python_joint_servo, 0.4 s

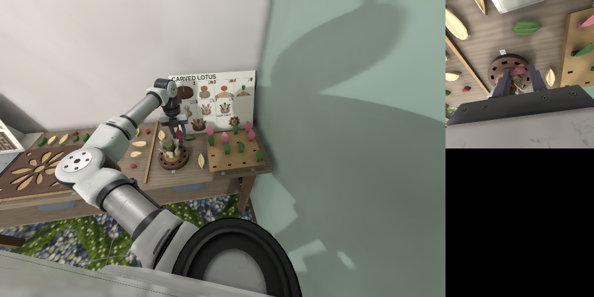R joints -73 93 88 83 85 97 152, 718 299 895, -8 -4 -100, 31 -95 1, 37. Torso joints 603. Base. Camera 247 13 1391, 64 10 -76, 16 -99 0
arm.servo_j([-1.282, 1.617, 1.535, 1.454, 1.477, 1.688, 2.647])
arm.gripper.move(0.037)
torso.move(0.603)
base.move(0.000, 0.000, 0.000)

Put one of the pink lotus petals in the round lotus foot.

arm.servo_j([-1.265, 1.622, 1.547, 1.311, 1.491, 1.697, 2.781])
arm.gripper.move(0.036)
